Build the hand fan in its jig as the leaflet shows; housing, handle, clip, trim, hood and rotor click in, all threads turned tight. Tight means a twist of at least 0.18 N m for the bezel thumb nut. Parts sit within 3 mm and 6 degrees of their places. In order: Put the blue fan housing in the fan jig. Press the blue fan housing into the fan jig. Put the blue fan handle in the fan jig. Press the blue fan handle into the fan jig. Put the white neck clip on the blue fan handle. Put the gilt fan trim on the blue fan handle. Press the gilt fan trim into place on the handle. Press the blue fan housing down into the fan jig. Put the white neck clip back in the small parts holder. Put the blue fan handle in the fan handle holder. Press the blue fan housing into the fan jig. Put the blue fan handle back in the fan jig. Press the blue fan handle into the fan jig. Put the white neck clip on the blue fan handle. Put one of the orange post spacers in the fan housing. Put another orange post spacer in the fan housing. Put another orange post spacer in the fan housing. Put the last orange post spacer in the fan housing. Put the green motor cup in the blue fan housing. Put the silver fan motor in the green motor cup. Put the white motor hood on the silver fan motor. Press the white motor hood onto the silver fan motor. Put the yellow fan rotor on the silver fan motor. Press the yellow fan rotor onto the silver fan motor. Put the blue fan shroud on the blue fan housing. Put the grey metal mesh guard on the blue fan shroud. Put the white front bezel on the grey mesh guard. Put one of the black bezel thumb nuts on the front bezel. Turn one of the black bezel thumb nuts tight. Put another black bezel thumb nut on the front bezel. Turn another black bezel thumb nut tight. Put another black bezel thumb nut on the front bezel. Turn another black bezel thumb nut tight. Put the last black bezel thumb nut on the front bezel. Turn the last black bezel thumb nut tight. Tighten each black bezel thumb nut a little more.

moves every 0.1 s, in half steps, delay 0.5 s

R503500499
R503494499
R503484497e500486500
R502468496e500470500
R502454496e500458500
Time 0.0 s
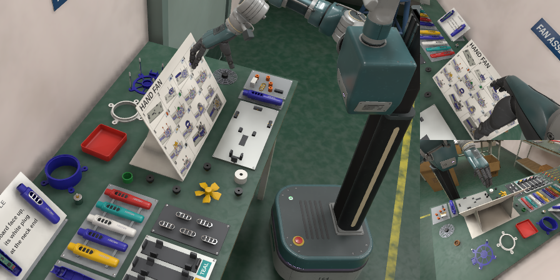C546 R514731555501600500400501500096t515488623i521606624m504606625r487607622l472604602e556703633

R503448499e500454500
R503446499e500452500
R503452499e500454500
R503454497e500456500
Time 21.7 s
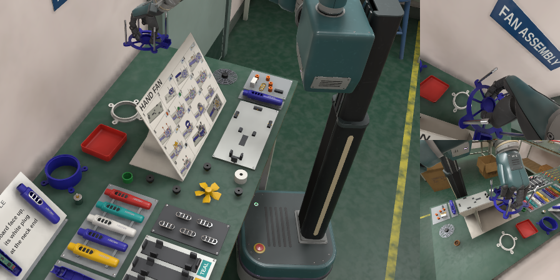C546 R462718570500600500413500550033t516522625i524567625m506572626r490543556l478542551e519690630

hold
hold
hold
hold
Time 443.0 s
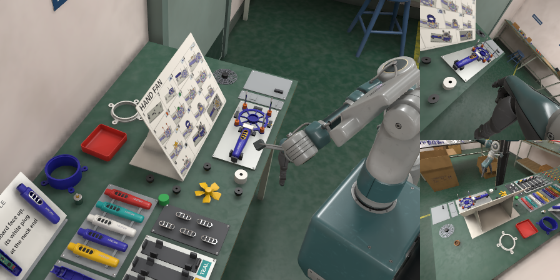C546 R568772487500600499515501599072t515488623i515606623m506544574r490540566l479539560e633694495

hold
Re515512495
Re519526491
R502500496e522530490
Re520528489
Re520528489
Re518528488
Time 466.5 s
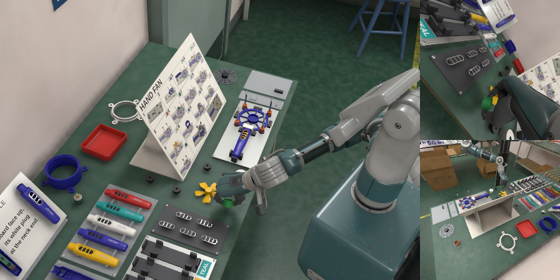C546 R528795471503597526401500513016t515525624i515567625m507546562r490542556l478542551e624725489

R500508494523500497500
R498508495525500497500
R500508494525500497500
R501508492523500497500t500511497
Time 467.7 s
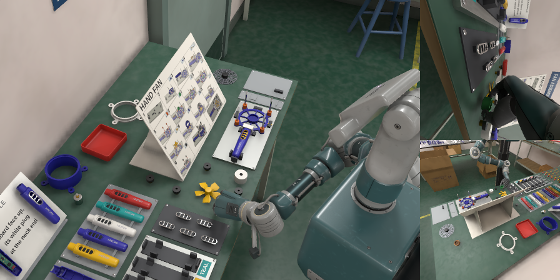C546 R528798470510565575401499514016t515525624i515567625m507546562r490542556l478542551e609741481

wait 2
R499504497
R498510499
R501512498e497498501
R501508498
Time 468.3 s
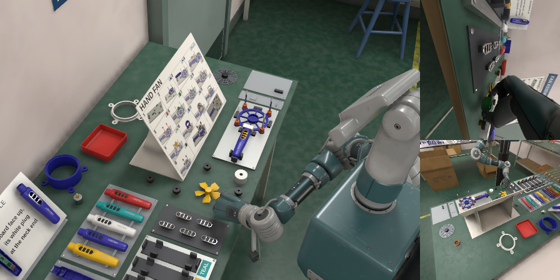C546 R528799470510562578401499513016t515525624i515567625m507546562r490542556l478542551e608743480

R498504499
R499502497
hold
R501500498
Rt501509499i502491498
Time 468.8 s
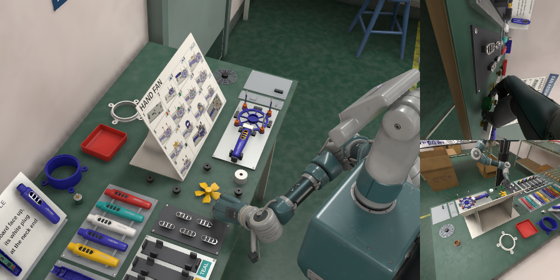C546 R528800470510562577401500513016t515525624i515567625m507546562r490542556l478542551e608743480

Rt500503500i500497500
Rt500499500i500501500
Ri500501500
Rt500498500i500502500
Rt500498500i500502500
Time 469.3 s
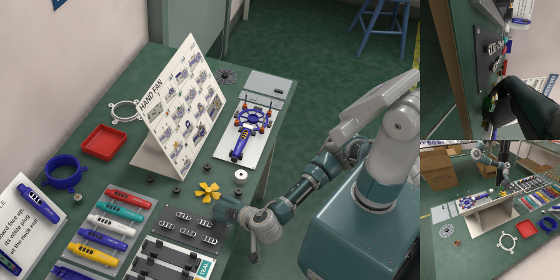C546 R528801470510562578401499513016t514525624i515567625m507546562r490542556l478542551e607743480

Rt500494500i500507500m500499502r500499501l500499501
Rt501495500m500498506r500497503
Rm500498507r500498506l501498505
Rm500499507l501499504
R499496497m500500506l501499506
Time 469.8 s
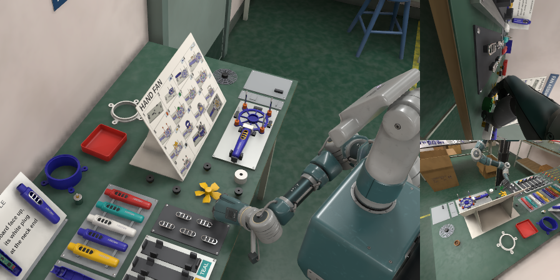C546 R528801470510562577401499513019t514523624i515569626m507546562r490542556l478542551e607743480

R501478498r500500502
R501458498497500501500r500500502l500499503
R500456500486500503500r500500502l500500502
R501466503475500503500r500500502
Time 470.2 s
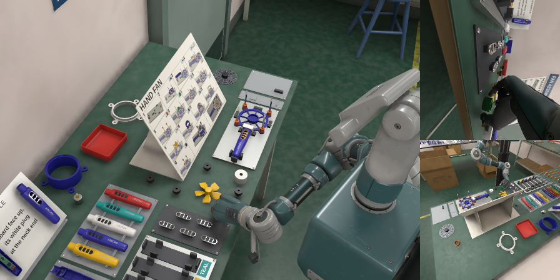C546 R528801470510562577401500513027t515518624i515575626m507543568r490540559l478540553e607743480

R500474504466500503500r500500502
R501482503464500504500
R501486503462500503500m500500501e534458523
R501488503462498503500e534456523
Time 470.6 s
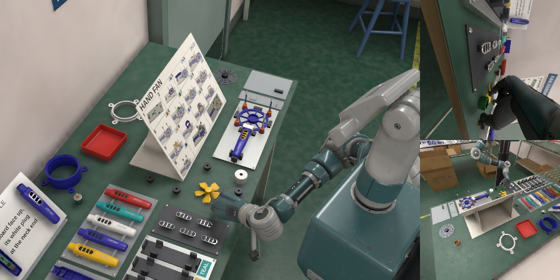C546 R528797470510563577401499513027t515517624i515576626m507543573r490540563l479539558e608742481

R500486504464500504500e536456522
R502488505463500506500
R502488505461500505500
R502490505462500503500
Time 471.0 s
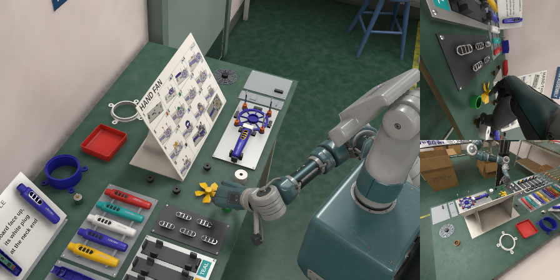C546 R528792471508578562401500513028t515517624i515576626m507543574r490540566l478539560e614735485

R500488504464500504500
R501490503464500504500
R501490503470500505500
R499492502477500503500
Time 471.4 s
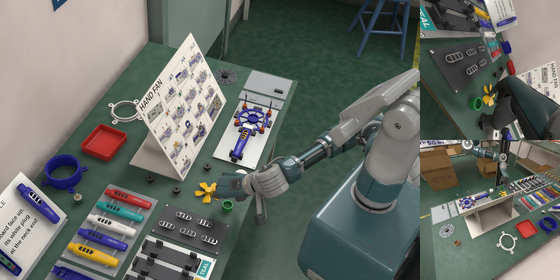C546 R528790471505592538401500513027t515517624i515576626m507543574r490540566l478539560e620727489

R500496500487500501500
R500498500491500501500
hold
hold
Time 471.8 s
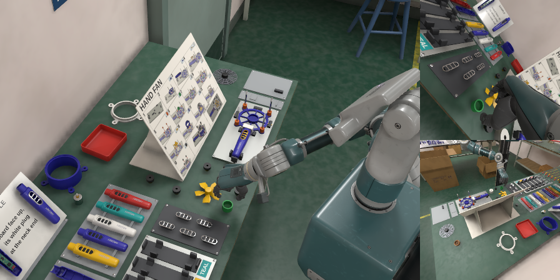C546 R528788471502599512401500513028t515517624i515576626m507543574r490540566l478539560e626720490

hold
Rt500499500i501502500
Rt500493501i502509501m499501511
Rt500483501i504520501m498513533
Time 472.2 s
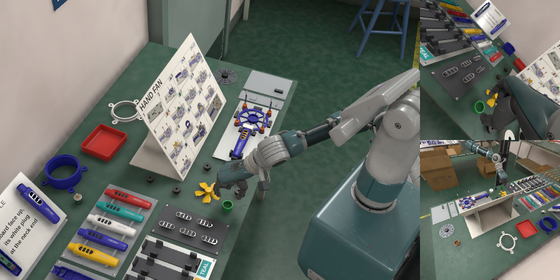C546 R528787471500600500401500513028t515517624i515576626m507543574r490540566l478539560e628717491

Rt500475500i506522500m499544547
Rt500478498i506519498m501558537
Ri505511498m502547517
Rm501525502
hold
